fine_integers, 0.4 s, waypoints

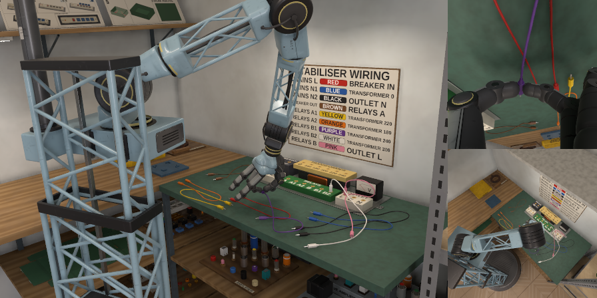R 504 -231 887, 12 30 -95, -74 66 11, 4, tips 0 -17 158, 30 113 167, 0 10 160, -30 112 167. Camera -857 -792 1505, 85 45 -29, 45 -89 -5
50357,-23109,88679,-11542,26436,3352,386,0,-1667,15838,3034,11259,16700,0,1050,16030,-3034,11195,16713

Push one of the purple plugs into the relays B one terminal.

50324,-23069,89759,-11551,26423,3400,0,0,-918,15439,3034,10951,16902,0,-103,15379,-3034,10037,17318
